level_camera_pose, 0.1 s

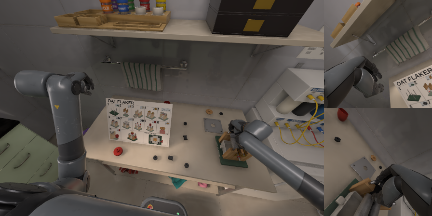R 431 598 355, 20 98 -2, 7 0 100, 23, tips 16 27 124, 25 67 125, 6 66 124, -13 42 57. L -346 332 430, -5 94 34, 9 34 -94, 14, tips 16 -31 123, 25 -62 124, 6 -62 124, -13 -40 66. Base. Camera 737, 0 73 68, 100 0 0
R608650339520598498507500600023t500500500i500500500m500500500r500500500 L414583357495594534509534406014t500500500i500500500m500500500r500500500 B500500500

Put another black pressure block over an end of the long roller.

R608650339520598498507500600008t503527490i499486496m500487495r500499500 L414583358495594534509534406014t500501500
